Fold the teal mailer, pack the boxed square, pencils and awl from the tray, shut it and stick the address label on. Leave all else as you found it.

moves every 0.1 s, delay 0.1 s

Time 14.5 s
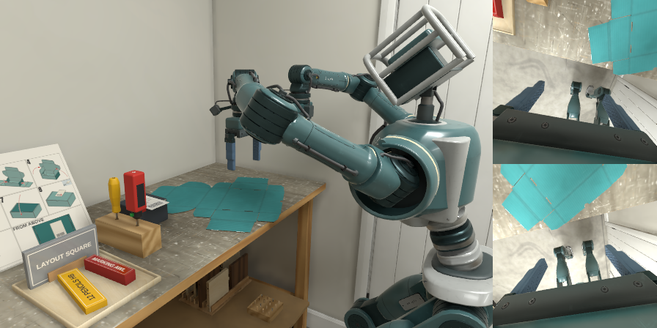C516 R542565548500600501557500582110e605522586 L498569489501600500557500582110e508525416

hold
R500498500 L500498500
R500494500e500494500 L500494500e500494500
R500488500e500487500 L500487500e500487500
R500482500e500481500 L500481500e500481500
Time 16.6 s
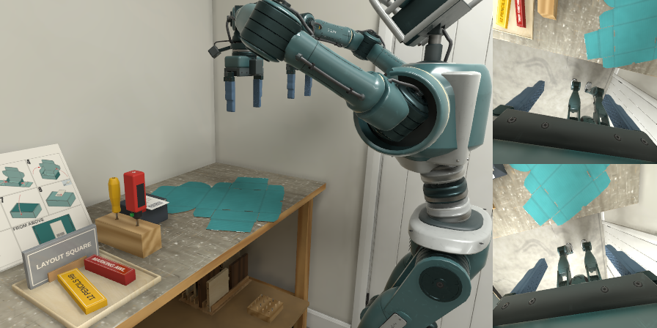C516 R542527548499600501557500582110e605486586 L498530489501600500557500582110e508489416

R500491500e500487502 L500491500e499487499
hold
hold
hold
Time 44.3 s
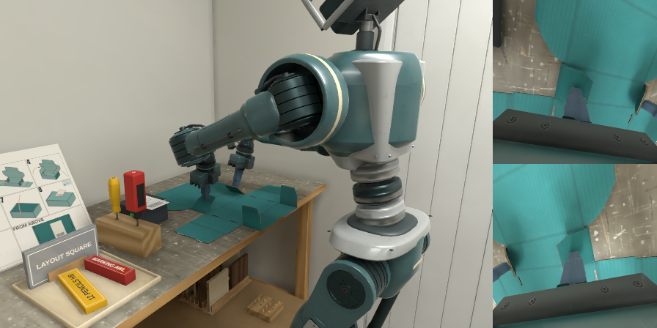C516 R490617593477597497558516580000e571567564 L463618555495597523558484580000e463550469

R513467517510499492540 L487466483489500507540
R513479508503500490500 L490479490491500503500
R511492497496500488500 L494494499494500499500
R509500491492500487500 L497502504496500497500
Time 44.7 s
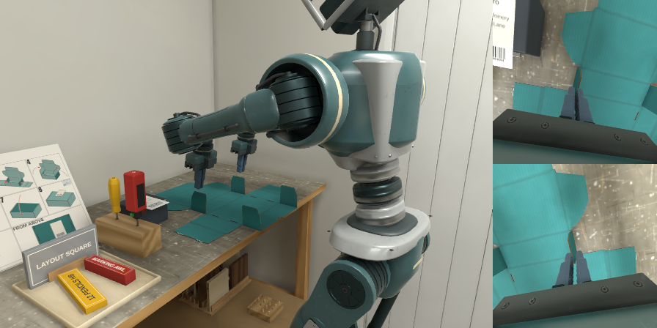C516 R495605599488599508559500581012e571561568 L458605549487599510559499581008e460543469

R509500490491500487500 L497502505496500496500
R509500491491500488500 L497502504496500496500
R509500491491500488500 L497502504497500496500
R510500491491500487500 L497502504497500496500
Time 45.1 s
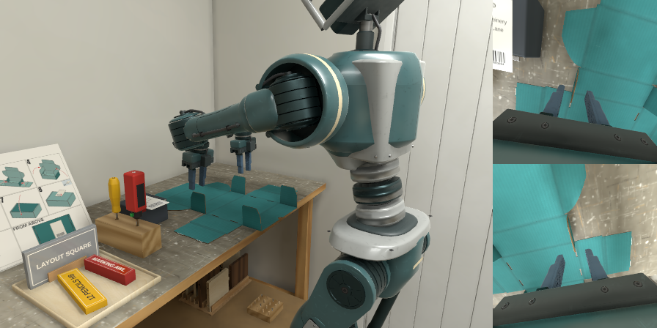C516 R499605596506600496559500581040e564556567 L457606551493600504559501581040e463542474

R509499491492500488500 L498502504497500496500
R506499494495500492500
hold
L499500500
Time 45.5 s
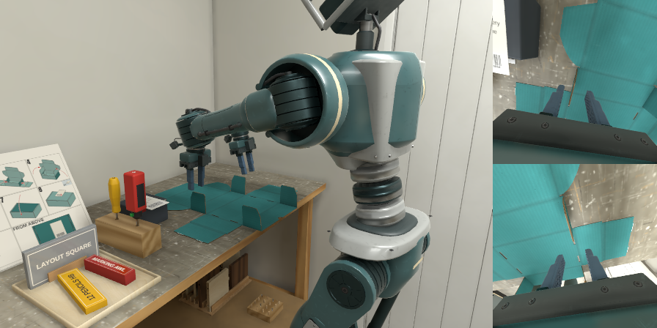C516 R503604592522596485559499581040e557552565 L456607552498600500559501581040e467542478

L499500500
L500502500500500500488
L500511500
L500521501
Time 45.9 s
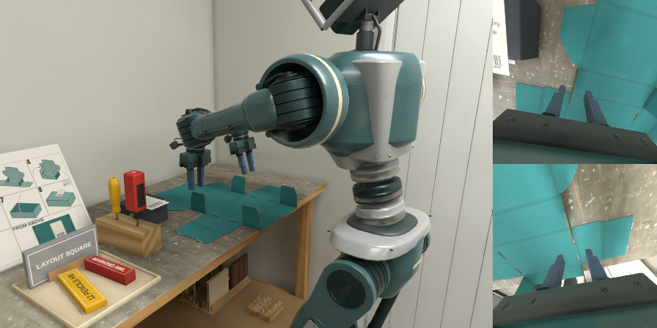C516 R503604592523596485559499581040e556551565 L456608552498600501559501581031e467542478

L500526501
L500525501
L500516500
hold
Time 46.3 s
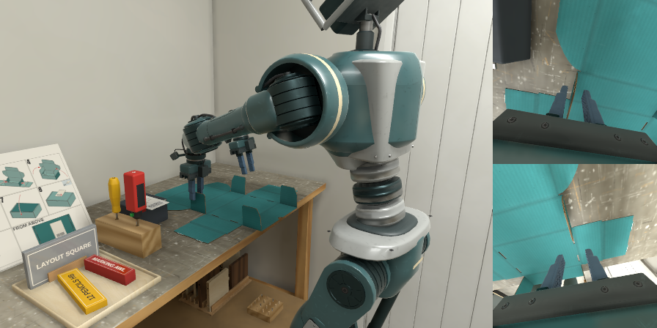C516 R503604592523596485559499581040e557552565 L456618553498600500559501581028e471546480

hold
L500500500500500500472
hold
hold
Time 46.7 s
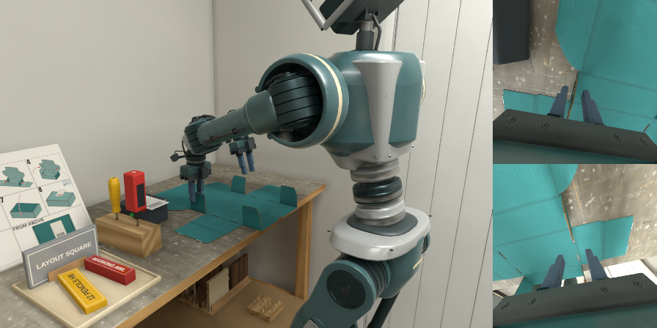C516 R503604592523596485559499581040e557552565 L456618553498600500559501581022e471546481

hold
hold
hold
R500501500500500500492 L500499500500500501500
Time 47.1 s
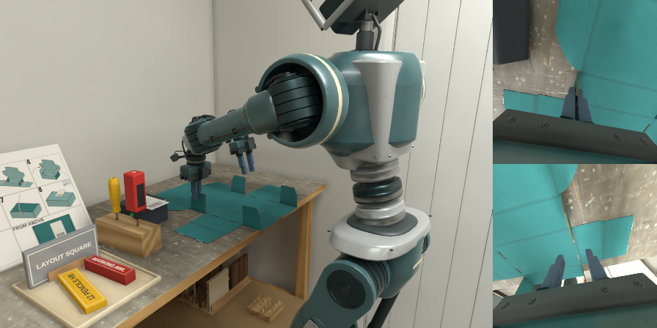C516 R503604592523596485559499581040e557552565 L456618553498600500559501581002e471546481

R501504499 L501497499504500506500e486497488
R502508499 L503495497508500511500
R502510498 L505494495510500514500
R502511498 L506494495511501514500
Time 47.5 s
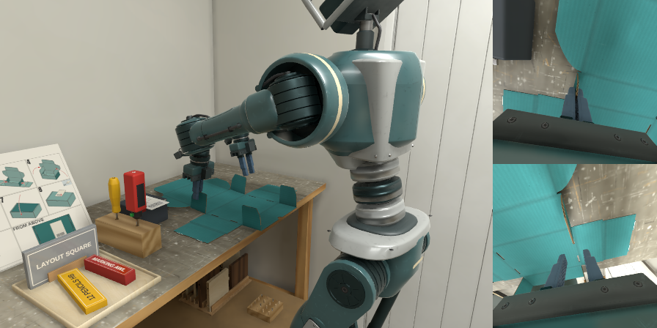C516 R503607592523596485559499581032e557552565 L457617552487599508558501581002e467546476

R503511499 L507495496511501514500
R503510499 L507496495510501514500
R502510499 L507497495510500514500
R502510498 L507497495511500515500
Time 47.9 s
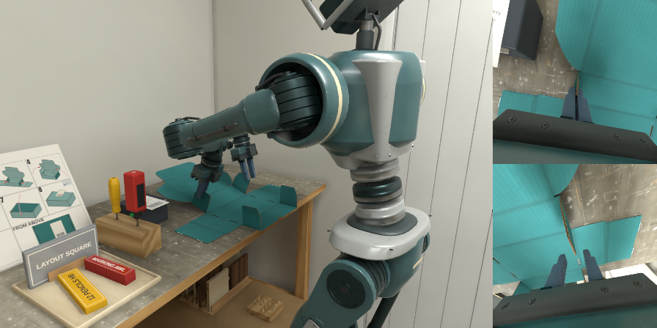C516 R504611591523596485559499581032e558554564 L460614550468592522559501581002e460546467

R503511498 L507498495511501515500
R503511498 L507498495510501515500e498503495
R503510499 L507499494510500514500
R502509499 L506499495510500514500
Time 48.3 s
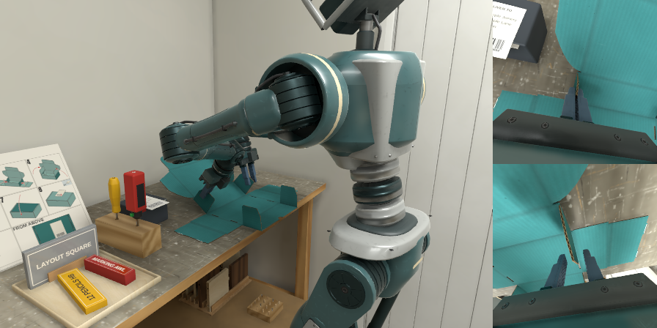C516 R506616590523596485559499581032e559557563 L463613548450579535559501581002e459548464

R501506499 L504500497506500509500
hold
hold
R500500500500500500468
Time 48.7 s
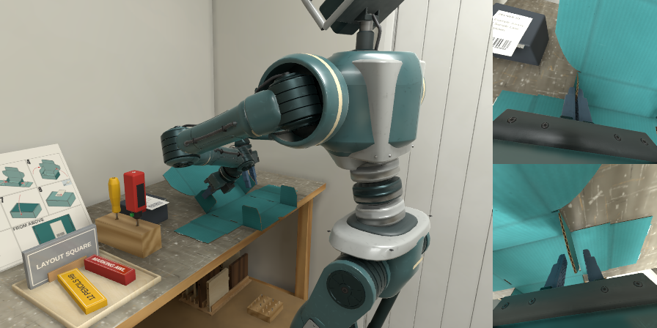C516 R506618590523596485559498581032e559558563 L465613546443571540558501581002e459550463

L500500500501501501500
hold
hold
hold
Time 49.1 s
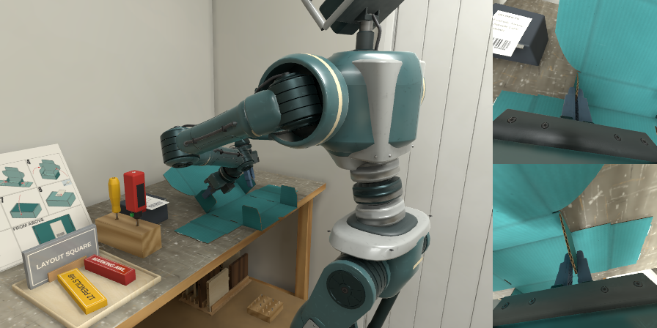C516 R506618590523596485559498581005e559558563 L465613546443571541559501581002e459550463

hold
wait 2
L500500500500500501512
hold
hold
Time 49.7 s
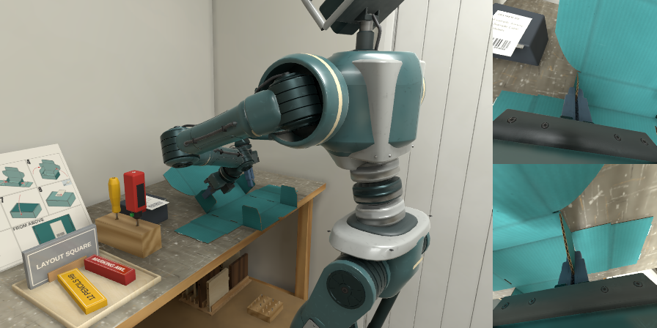C516 R506618590522596485559499581002e559558563 L465613546443571541559501581005e459550463

hold
L507493495500500500532
L520480486
L531478477500500499500e496495497
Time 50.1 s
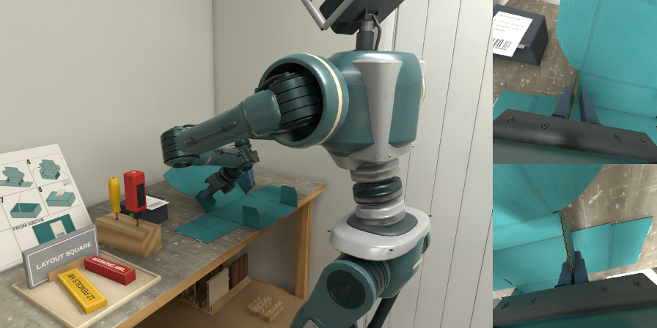C516 R506618590523596485559499581002e559558563 L466612546442571541559501581023e459550463

L538489471499500498500e499500498
L540503469e504509500
L541510470501499500500e510517502
L539515471503499504500e515523504
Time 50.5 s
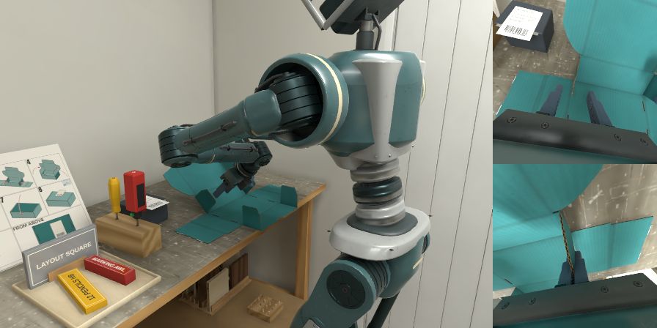C516 R506618590523596485559499581002e559558563 L481607535444572541559500580046e458550462

L537519473507500509500e521527507
L533523475509500512500e526529509
L529524478510500513500e529529509
L524522482509500514484
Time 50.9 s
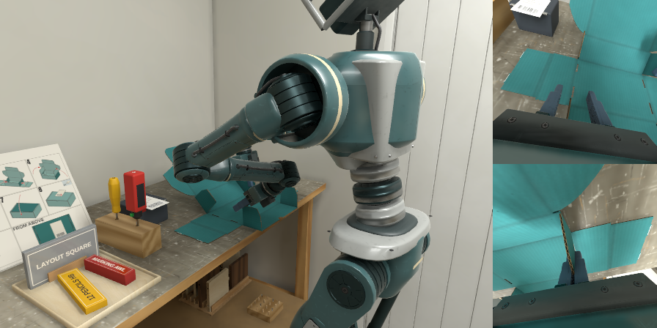C516 R506618590523596485559499581002e559558563 L496614523437562546559500581046e467561464

L520521486509500514500
L514515490506500510460e523521499
L507507495e511511496
hold
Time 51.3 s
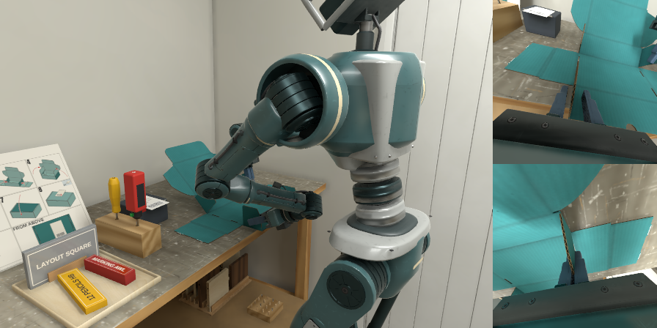C516 R506617590523596485559499581002e559558563 L505623517427543553559501581023e478572466

L500501501500501500500
hold
L499501501500500500500
hold
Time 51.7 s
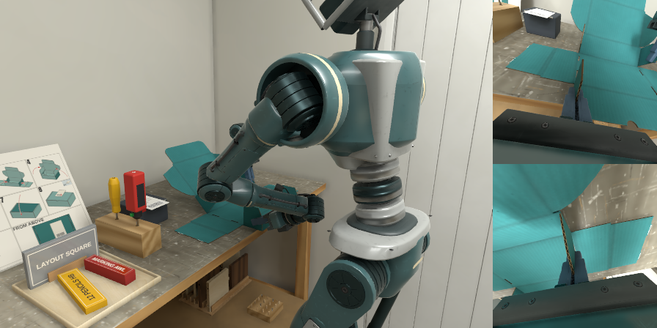C516 R506617590523596485559498581002e559557563 L505623517426542553559501581002e479572466

hold
R500501500502500503500 L498498502495500493500
R501502499503500505500 L496496503490500487500
R502502499504500505500 L495495503488499484500
R501502499504500504500 L495495503488499484500e481487494
